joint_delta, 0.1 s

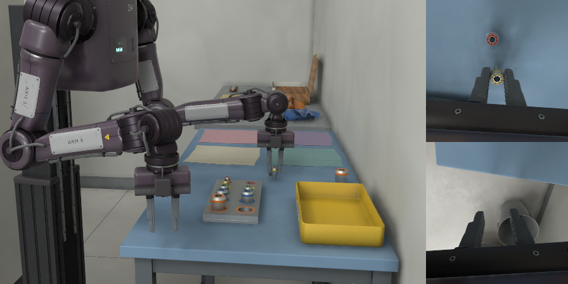R joints -18 5 6 123 24 -107 40, 342 -301 74, 0 1 -100, 93 37 0, 35. L joints 8 2 9 92 2 -100 -91, 489 299 36, 0 0 -100, 98 18 0, 19. Torso joints 845. Base. Camera 698 -1256 493, -25 94 -23, 97 25 0

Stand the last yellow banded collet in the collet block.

R500500501500500500499500 L493498477543503464521491 B500500500
